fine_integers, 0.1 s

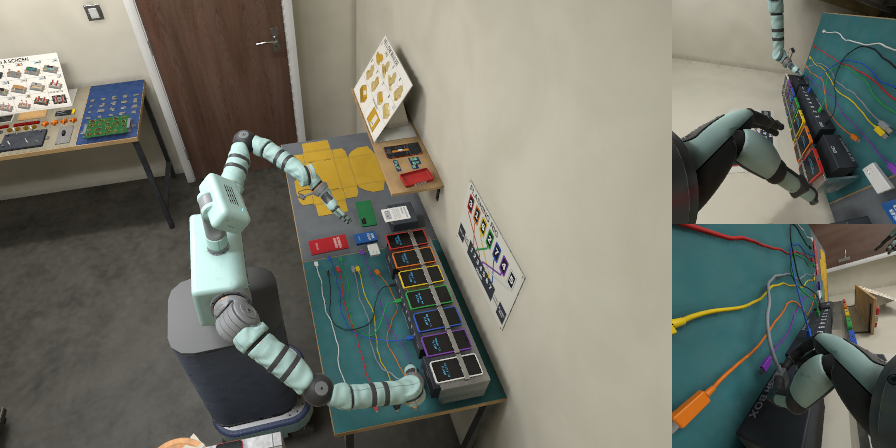R 594 -377 36, 50 0 -87, -3 100 -2, 4, tips 15 27 91, 15 49 92, 6 38 52. L 471 219 275, 59 -4 -81, -18 97 -17, 81, tips 13 10 103, 18 -89 104, 3 -90 105. Base. Camera 217 -1023 1635, 12 66 -75, 98 -22 -3
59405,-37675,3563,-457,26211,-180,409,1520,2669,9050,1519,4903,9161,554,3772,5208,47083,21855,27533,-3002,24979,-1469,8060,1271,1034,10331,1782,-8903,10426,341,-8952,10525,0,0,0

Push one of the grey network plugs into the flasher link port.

59461,-37690,3584,-486,26268,-268,0,1537,3383,8743,1643,4185,8759,552,3774,5199,47050,21825,27551,-3000,24978,-1464,8060,1270,1031,10332,1784,-8903,10426,341,-8952,10525,-2,-25,0
